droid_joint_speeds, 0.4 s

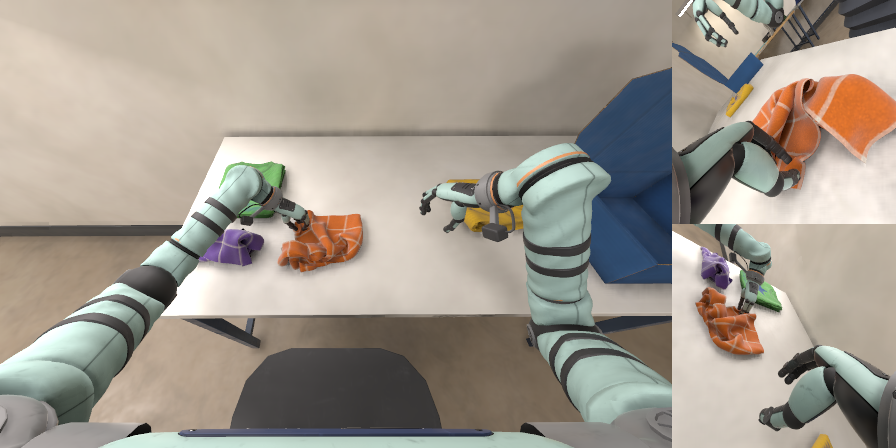R joints 29 33 3 134 104 -137 59, 411 -210 187, 0 0 -100, 82 57 0, 44, tips 12 11 105, 18 68 106, 3 68 106. L joints 44 28 -28 77 104 -94 -35, 507 108 12, 0 -5 -100, 3 100 -5, 2, tips 13 -29 103, 14 -52 105, 5 -37 62. Torso joints 249. Base. Head 0 48. Camera 131 -1 565, 58 0 -82, 0 -100 0

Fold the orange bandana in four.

[0.00, 0.00, 0.00, 0.00, 0.00, 0.00, 0.00, 0.45, 0.000, 0.000, 0.000, 0.000, 0.000, 0.000, 0.000, 0.000, 0.000, 0.00, 0.00, 0.00, 0.00, 0.00, 0.00, 0.00, 1.00, 0.001, -0.024, -0.008, 0.003, 0.025, -0.008, -0.001, 0.000, -0.011, 0.000, 0.000, 0.000, 0.000, 0.00, 0.00]
